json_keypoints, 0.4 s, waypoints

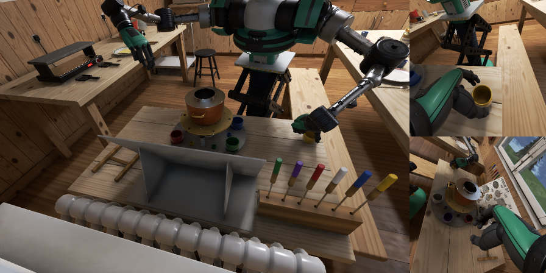R 576 -263 997, -1 -1 -100, 17 99 -1, 22, tips 15 28 124, 23 65 126, 6 65 125, -10 41 66, -22 39 59. L 351 361 740, -32 27 -91, 64 77 0, 67, tips 15 -6 125, 24 -88 126, 6 -88 125, -10 -41 66, -21 -40 59. Base. Camera 1034 368 1261, -58 -47 -67, -58 81 -7
{"right": {"points": [576.6, -262.0, 1117.3, 572.1, -283.3, 997.4, 579.3, -242.1, 997.1], "thumb": [14.8, 28.3, 124.2], "index": [23.2, 65.2, 125.7], "middle": [6.3, 65.0, 124.8], "ring": [-9.9, 40.7, 65.5], "little": [-21.6, 39.0, 59.0]}, "left": {"points": [389.3, 328.5, 849.4, 378.6, 393.8, 740.4, 323.1, 327.2, 740.4], "thumb": [14.8, -5.8, 124.7], "index": [23.8, -87.5, 125.7], "middle": [6.2, -87.6, 125.4], "ring": [-10.0, -40.6, 65.8], "little": [-21.2, -39.5, 59.4]}, "base": [0.0, 0.0, 0.000]}

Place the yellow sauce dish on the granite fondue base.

{"right": {"points": [576.5, -261.1, 1117.1, 572.1, -283.0, 997.4, 579.0, -241.9, 996.9], "thumb": [14.7, 28.8, 124.6], "middle": [6.3, 65.2, 124.9], "ring": [-9.9, 40.6, 64.7], "little": [-20.8, 38.6, 59.9]}, "left": {"points": [384.5, 331.7, 839.1, 370.6, 391.4, 729.6, 323.8, 335.0, 729.3], "thumb": [15.0, -11.7, 124.7], "index": [23.4, -81.0, 125.7], "middle": [6.2, -79.2, 125.0], "little": [-21.2, -38.5, 59.4]}, "base": [0.1, 0.5, -0.001]}
